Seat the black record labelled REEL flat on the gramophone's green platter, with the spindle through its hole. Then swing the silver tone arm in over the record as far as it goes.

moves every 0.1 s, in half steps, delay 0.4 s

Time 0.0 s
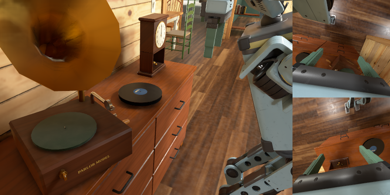C528 R584554583499600500455499411110e659515587 L547546403500600500455500411110e592513346

hold
L494510502504498500500
L486524507512494499494
L475542511522490499500
L467556514530488500497e478556463
L461564514534486500500e480568459
L463564516536484500496e482574461
L463562518534484500500e486572465
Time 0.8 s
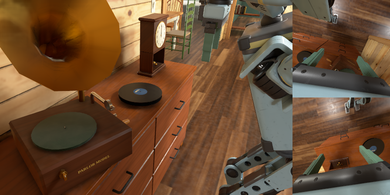C528 R584554583499600500455499411110e659515587 L545549405500600506458505410104e591515344

L461562518534484500496e496564470
L461562518534484500500e509552476
L463560518534484500497e515538483
L465560520534484500500e517528487
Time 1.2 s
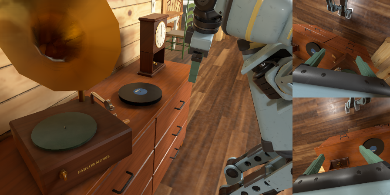C528 R584554583499600500455499411110e659516587 L537563408499595531468529410097e586529336

L465562524534484500496
L468562530534482500500
L470564536534482500496
L472564542534482502500
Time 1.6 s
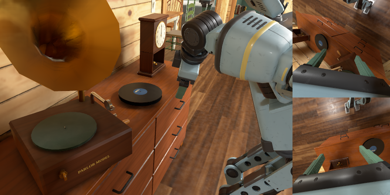C528 R584554583499600500455499411110e659516587 L529576412494584554478552417090e587540331

L474566547534482502496
L477568557534480502500
L479568565532480502496
L484570573530480502500
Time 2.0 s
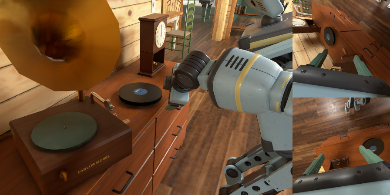C528 R584554583499600500455499411110e659515587 L522590420486567573487572432082e587546329

L490570581530480502496
L497566588528482503500
L499562590526484503497
L505560592524484501500
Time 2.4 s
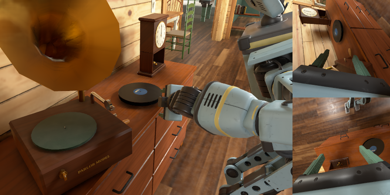C528 R584554583499600500455499411110e659515587 L516606435472544585495588453074e575557329

L509556594520484501500e409588567
L511554596518482501500e420602578
L513552595516484501495e431602588
L515546597514486503500
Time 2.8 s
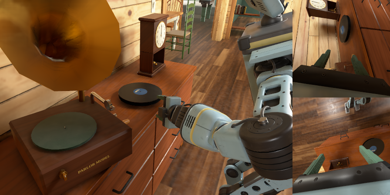C528 R584554583499600500455499411110e659515587 L515618452462528588498595469067e560569335

L517546597514486501497
L519544597514484501500
L519544597514486501500
L519544595512486501500
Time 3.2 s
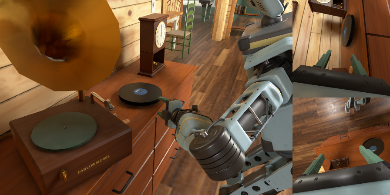C528 R584554583499600500455500411110e659516587 L518630475451514586500599483062e539594357

L519540591512486501497
L516534575510490501500
L513524553508494502500
L508514530504496500500e506516538
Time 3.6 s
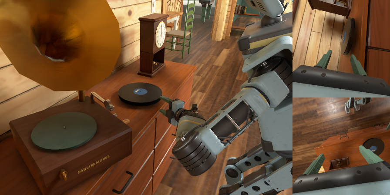C528 R584554583499600500455499411110e659516587 L521639494443506582501600493059e536611374

hold
L498500502500500500500
hold
L500500500500500500460
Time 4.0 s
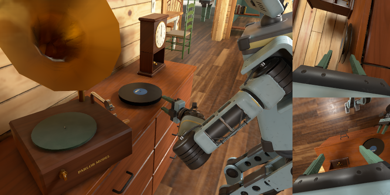C528 R584554583499600500455499411110e659516587 L524645509437500578500600500056e540624393

L496500502500500500460
L486502507500500500466
L479502511
L479504511
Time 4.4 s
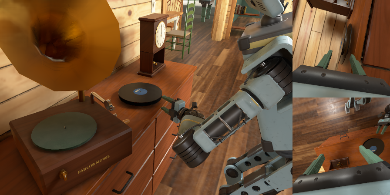C528 R584554583499600500455499411110e659515587 L524646509437500577500600500054e540625395

L479504511
L479502513
L479502513
L481502515
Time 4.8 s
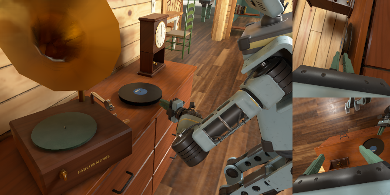C528 R584554583499600500455499411110e659515587 L521646511437500577500600500012e539624396

L483502517
L485500517
L485500517
L487500517
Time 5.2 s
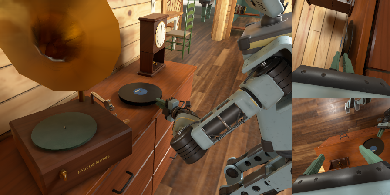C528 R584554583499600500455499411110e659515587 L516647514437500577500600500012e538624398

L491500513
hold
hold
L500500498500500500488
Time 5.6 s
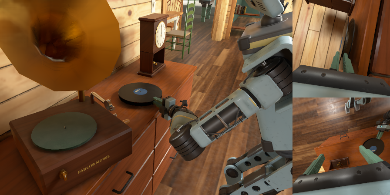C528 R584554583499600500455499411110e659515587 L513647517437500577500600500012e537624402

hold
hold
hold
hold
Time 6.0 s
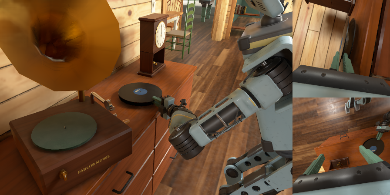C528 R584554583499600500455499411110e659515587 L512647519437500577500600500012e537624403

L502492500
L502476498
L502460496
L502454496
L502464498
L500482500
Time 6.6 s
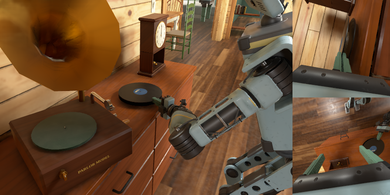C528 R584554583499600500455499411110e659515587 L513646518437501577501600500003e536623402

hold
L500498500502500502500
L502498500
hold
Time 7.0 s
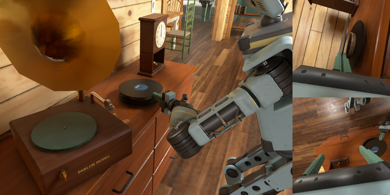C528 R584554583499600500455499411110e659515587 L513638518437501577500600499003e535621401

hold
L505492476502502502500
L509482447
L512474421502504500500e494470422
L515468407502506500500
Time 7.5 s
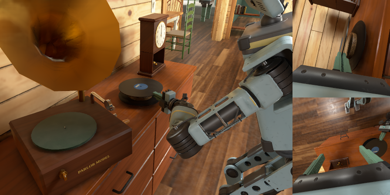C528 R584554583499600500455499411110e659515587 L513638518437500577500600500003e535621401

L515466399502506502500
L517470397500504502500
L516470395500504502500
L516470395502504502500
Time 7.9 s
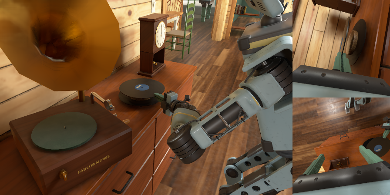C528 R584554583499600500455499411110e659515587 L515635508438500579500600500003e534617391

L518472395502504502500
L518472393
L516474393502502500500
L516474393502502500500
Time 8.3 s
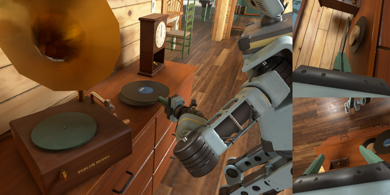C528 R584554583499600500455499411110e659515587 L519627482442500581500600500003e539603362

L518476393502502502500
L518478393502502502500
L516480393
L516482391
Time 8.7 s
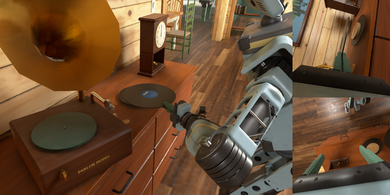C528 R584554583499600500455499411110e659515587 L523623462443500582500600500003e548591347

L518484391e563404475
L518484391e561414485
L514484389
L508486389
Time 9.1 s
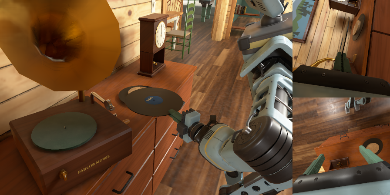C528 R584554583499600500455499411110e659515587 L527618439444500583500600500003e561569334

L498486388
L488488388
L472490391
L457490398500498500500
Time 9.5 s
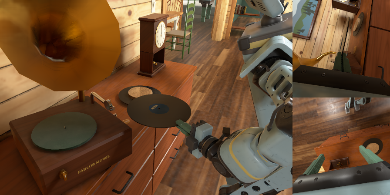C528 R584554583499600500455499411110e659515587 L531615413444500583500600500003e575546332

L439492407
L424494418
L412498433502496502500
L403500445
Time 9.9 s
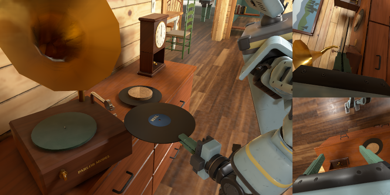C528 R584554583499600500455499411110e659515587 L527612389444500583500600500003e578538333

L396500457
L390500470500496500500
L387502486500494500500
L388500502502494502500
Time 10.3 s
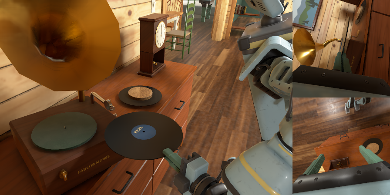C528 R584554583499600500455499411110e659515587 L510611373442500582500600500003e574543333

L389502522502494502500
L394502540502492502500
L401502555502492500500
L409500567502492500500
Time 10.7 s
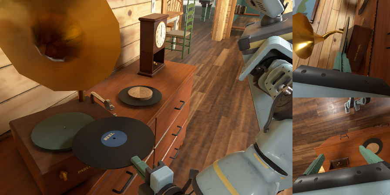C528 R584554583499600500455499411110e659515587 L490611368441501581500600499003e569550333

L418500570502492502500
L425502568502494502500
L443502553502496502500
L460500536502496502500
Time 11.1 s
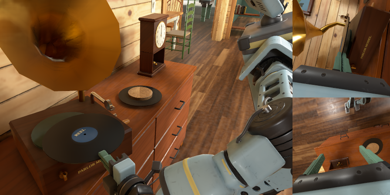C528 R584554583499600500455499411110e659515587 L468612375438500578500600500003e561562334

L479498519
hold
hold
hold
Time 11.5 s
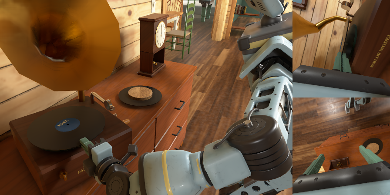C528 R583554583499600500455499411110e659515587 L452612389434500575500600500003e554575339

L496512508
L493522516
L493526518
L493524516500500502500
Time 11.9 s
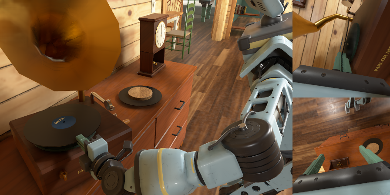C528 R584554583499600500455499411110e659515587 L450612391434500575500600500003e554575339

L497522510
L498518504
L500514500
L500510500
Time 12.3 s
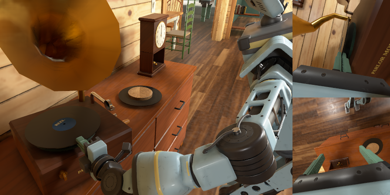C528 R584554583499600500455499411110e659515587 L449616394434500575500600500003e552579340

hold
hold
hold
L500496500500500500500
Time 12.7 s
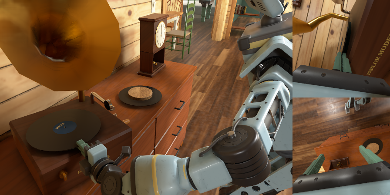C528 R584554583499600500455499411110e659515587 L448620395434500575500600500003e551582342

L500496500500500500510
L500496500500500500506
hold
L500500500
L502500498
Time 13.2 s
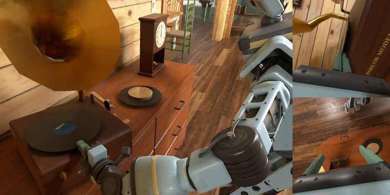C528 R584554583499600500455499411110e659515587 L448620395434500575500600500003e551582342

L509500489
L521498479
L531494482500494498500
L536490494500488498500
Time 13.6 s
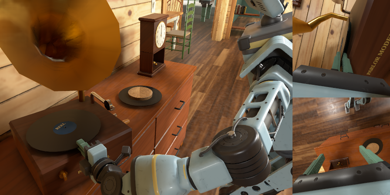C528 R584554583499600500455499411110e659515587 L448620395434500575500600500007e551582342

L535488516498482496500
L534490534498478494500
L534490542498476492500
L532492540498476492500
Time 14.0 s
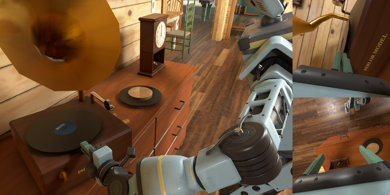C528 R584554583499600500455499411110e659515587 L454619392430500572501600500007e555575338

L532490538496476492500
L532490538496476492500
L532490538498474492500
L532490540498474492500
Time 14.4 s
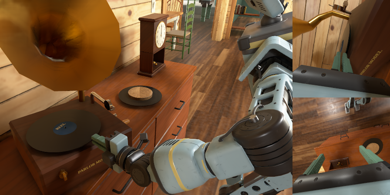C528 R584554583499600500455499411110e659515587 L461617399421505561506600499007e558568336

L534492542495472490500
L537492550495468490500
L537492556495466488503
L533496558495464486503e454580536
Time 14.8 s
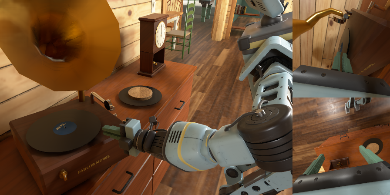C528 R584554583499600500455499411110e659515587 L468615408412511546512599499007e559565335

L527498555495466488496e445584551
L518498543495474490500e443552555
L512500531496480492500e448522549
L507496528498482496500e450510549
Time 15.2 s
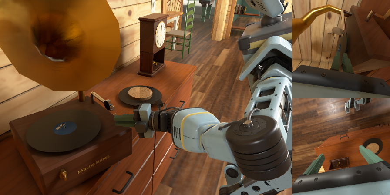C528 R584554583499600500455499411110e659515587 L476613419405520524520598500010e555573338

L506500530498482494495e451514555
L498500544498478492500e438518579
L487498559498474492500e429520602
L469496556498480494500e445510591
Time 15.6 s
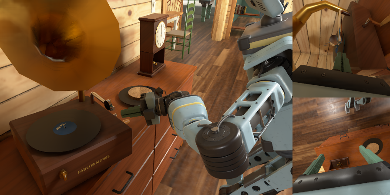C528 R584554583499600500455499411110e659515587 L480612428404526506527596501003e543584348

L454498542498490496500e465498562
L453500528e480492537
L463502520e487494523
L481500511
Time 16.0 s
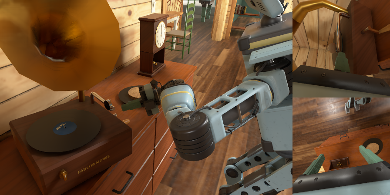C528 R584554583499600500455499411110e659516587 L478612439406532490531595504000e530588365

L494500504
hold
hold
L492500492
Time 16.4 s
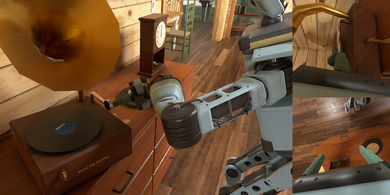C528 R584554583499600500455499411110e659515587 L469612445406533487532595504000e525587375

L485500487500498500500
L481500483
L479500483500498500500
L479500483
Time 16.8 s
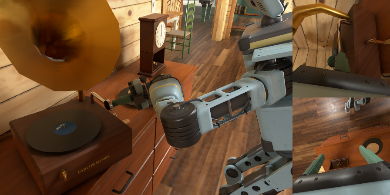C528 R584554583499600500455499411110e659516587 L469612445406533487532595504000e525587375

L477500483500498500500
L475500483500498500500e502488492
L473500481500496500500e500486494
L469500482e500490496
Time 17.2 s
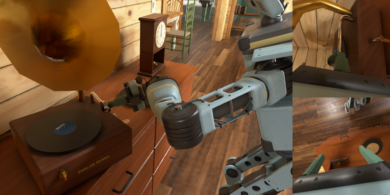C528 R584554583499600500455499411110e659516587 L465612441407533486532595505000e525586373

L467502484500496500500e500494498
L467500486e498492500
L467500490500498500500e496492502
L467500490500498500500e496494504
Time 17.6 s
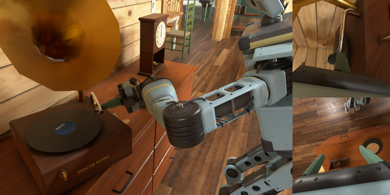C528 R584554583499600500455499411110e659515587 L459612437407533484532595506000e526584371

L468498494500498500500e495494510
L470500494500496500500e494494508
L474502495e494496508
L484500497
